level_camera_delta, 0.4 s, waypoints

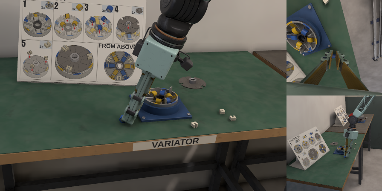R 3 496 819, -30 95 8, -26 0 -97, 14. Camera 529, 4 47 88, 100 -7 0

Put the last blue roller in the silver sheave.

R507469510501491494494
